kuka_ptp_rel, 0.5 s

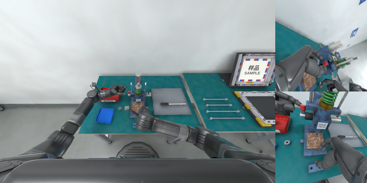R joints 26 21 -73 120 -3 -99 108, 325 -7 834, 6 32 -95, 87 -48 -11, 44, tips 15 17 124, 24 76 125, 6 77 126, -10 40 66, -21 39 60. L joints 21 26 -24 73 122 -59 2, 463 85 932, -33 -94 5, -93 33 12, 17, tips 15 -25 124, 15 -69 125, 7 -44 73, -10 -40 66, -22 -39 59. Torso joints 359. Base. Head 0 52. Camera 69 1 1443, 61 0 -79, 0 -100 0

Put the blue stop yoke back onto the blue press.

R: PTP_REL {A1 5.74, A2 3.46, A3 -13.52, A4 0.98, A5 -0.60, A6 4.09, A7 -17.79}
L: PTP_REL {A1 0.08, A2 10.18, A3 2.76, A4 4.26, A5 0.15, A6 -4.17, A7 1.64}
L: GRIP(16.7)
L: SET_middle({middle_x 0.0, middle_y 1.1, middle_z 0.5})
